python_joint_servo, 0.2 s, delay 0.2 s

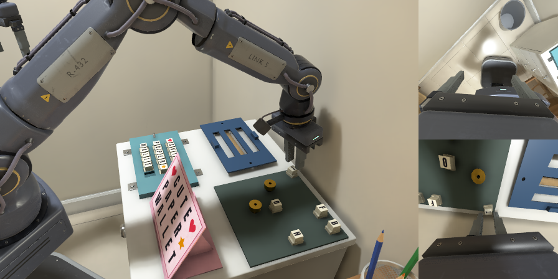R joints 23 44 -32 66 11 51 -17, 490 -594 773, 14 -10 -99, 53 85 0, 23. L joints -28 7 -9 107 -19 73 26, 368 167 958, 0 0 -100, 0 -100 0, 110. Torso joints 399. Base. Camera -94 -667 1226, 72 37 -58, 46 -89 -1
right.servo_j([0.404, 0.760, -0.554, 1.158, 0.198, 0.883, -0.304])
right.gripper.move(0.023)
left.servo_j([-0.497, 0.125, -0.163, 1.872, -0.324, 1.280, 0.449])
left.gripper.move(0.110)
torso.move(0.399)
base.move(0.000, 0.000, 0.000)

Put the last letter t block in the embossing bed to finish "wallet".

right.servo_j([0.405, 0.760, -0.552, 1.164, 0.197, 0.873, -0.307])
